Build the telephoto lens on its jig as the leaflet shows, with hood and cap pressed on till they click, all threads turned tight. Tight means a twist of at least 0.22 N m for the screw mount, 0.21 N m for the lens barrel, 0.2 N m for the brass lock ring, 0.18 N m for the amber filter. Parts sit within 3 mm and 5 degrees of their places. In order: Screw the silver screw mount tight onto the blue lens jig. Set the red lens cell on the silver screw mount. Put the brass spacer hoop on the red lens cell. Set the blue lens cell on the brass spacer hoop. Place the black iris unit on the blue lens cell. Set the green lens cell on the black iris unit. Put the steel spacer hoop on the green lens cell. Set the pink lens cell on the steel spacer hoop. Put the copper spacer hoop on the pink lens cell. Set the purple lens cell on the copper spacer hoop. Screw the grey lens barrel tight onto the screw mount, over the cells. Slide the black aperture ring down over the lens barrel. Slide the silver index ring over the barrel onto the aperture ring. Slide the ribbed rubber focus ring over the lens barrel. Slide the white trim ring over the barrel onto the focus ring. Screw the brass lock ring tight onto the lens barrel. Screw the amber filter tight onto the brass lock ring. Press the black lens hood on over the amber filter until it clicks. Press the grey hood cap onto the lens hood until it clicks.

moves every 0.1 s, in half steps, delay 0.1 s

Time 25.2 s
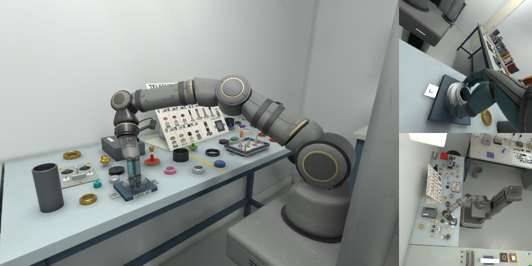C516 R458568384500600500524500403051t513508605i521571605m506572605e524513396

R501498501499624501500e592402497
R501498501499630501500
R501500501500632500500
R500500503500632500500t503528495i498486498
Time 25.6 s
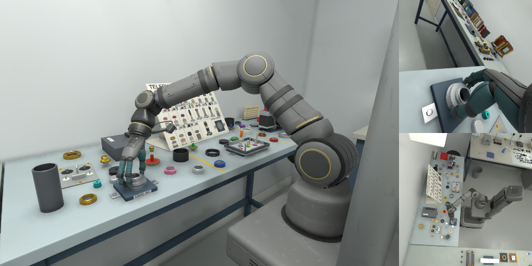C516 R458568384500600500457500410051t512507605i521570606m506571605e538498397

R500500503500632500500
R501500504501630501500
R501502504503626500500
R503502506500614500500
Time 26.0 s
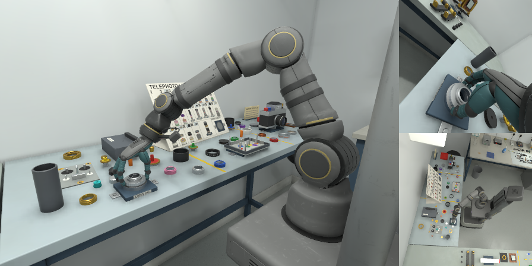C516 R458568384501600500404501472051t512507605i521570606m506571605e550484381

R501500504500600500500
R503500503499590501500
R503500503500586500500
R503500503500588500500
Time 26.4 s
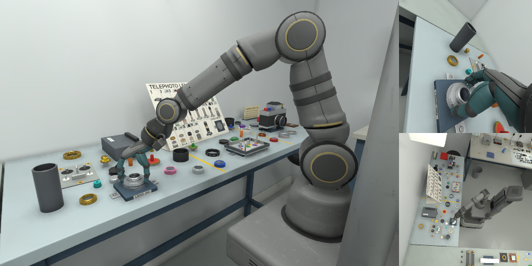C516 R458568384500600499404500527051t512508605i521570605m506571605e551481367

R501500504501590499500t504528495
R501500504503600497500
R501500504503614497500
R501500504503626497500
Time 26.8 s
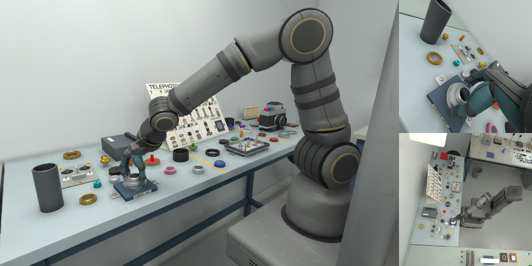C516 R458568384500600498432501574051t513508605i521571605m506573605e546483358

R501498504504630499500
R503498503503632497500
R503498503501632499500
R503498503501632499500
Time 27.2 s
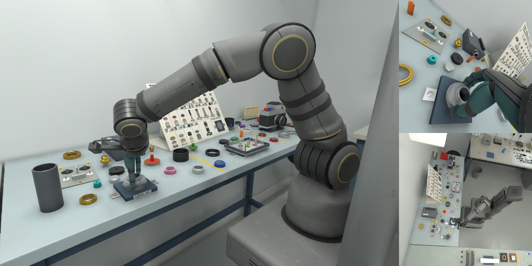C516 R458568384499600500501500600051t514507605i521570605m506572605e534491351

R501498501500630500500
R503500500500604500500
R503500500499564499500
hold
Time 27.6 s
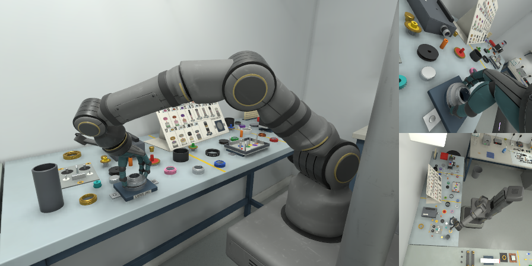C516 R458568384499600500556500583051t514507605i521570605m506571605e523501351

hold
hold
hold
R501498501500496500500t503520497i498490499m499490498
R501498501500492500500t501506500i499497500m500497500
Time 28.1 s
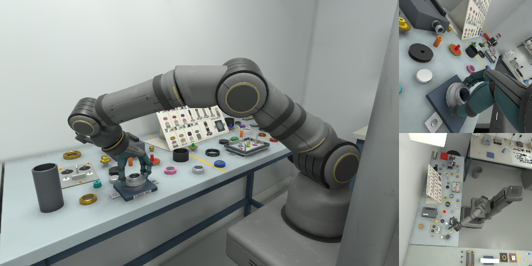C516 R458568384500600500562500578051t514507605i521570605m506571605e520504352

R501498501500488500500t500499500i500501500m500501500
R501498501500480500500t499499500i500501500m500502500
R501498501500446500500t499499500i500502500m500503500
R501498501500406500500t499498500i500502500m500503500
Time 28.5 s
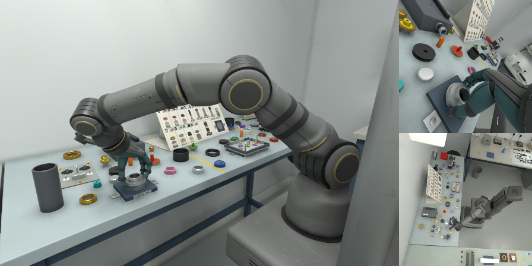C516 R458568384500600500555500583055t515505605i521572605m506573605e521503351

R501498501500376500500t499494500i500506500m500506500
R503500500500362500500t499493500i500507500m500506500
R501500499500358500500t499496500
R501500499500358500500
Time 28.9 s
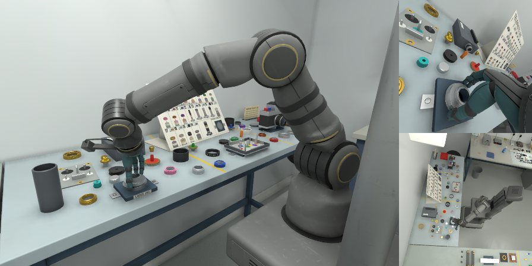C516 R458568385500600500480500598069t513498605i521579605m506579606e537488352

R501500499499362501500
R501500499499368501500
R501498499499382501500
R500498503500400503500i499500500
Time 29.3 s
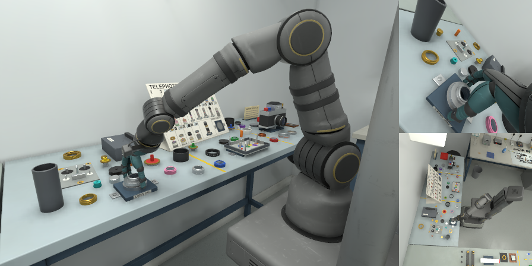C516 R459569384501600499418501557069t513498605i521580605m506580605e548482361

R498496504500412503500
R498498507501418501500
R500496506500416500500
R498496504499412501500
